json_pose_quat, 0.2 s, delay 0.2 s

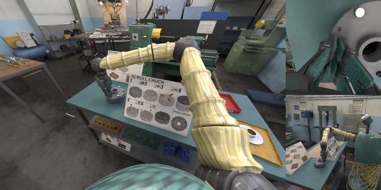R 744 22 91, 0 0 -100, 52 -85 0, 3. Base. Head -20 40. Camera 130 -31 555, 72 -27 -64, -35 -94 0
{"arm": {"position": [0.744, 0.022, 0.091], "rotation": [0.002, 0.963, 0.271, 0.001], "gripper": 0.003}, "base": [0.000, 0.000, 0.000], "head": [-0.356, 0.700]}

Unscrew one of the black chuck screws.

{"arm": {"position": [0.743, 0.023, 0.091], "gripper": 0.021}}
